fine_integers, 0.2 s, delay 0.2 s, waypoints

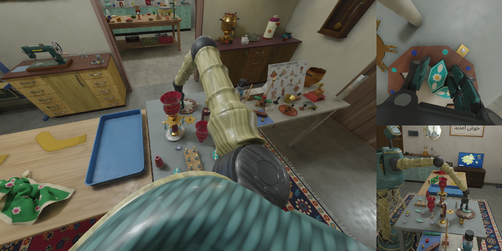R 777 -678 35, 0 0 -100, 97 -24 0, 53. Base. Head -48 49. Camera 103 -59 817, 44 -48 -76, -74 -67 0
77700,-67791,3489,-24765,-19304,61,5270,0,0,0,-8316,8627

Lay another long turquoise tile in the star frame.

77658,-67788,4107,-24667,-19506,3,5486,41,-3,2,-8271,8613
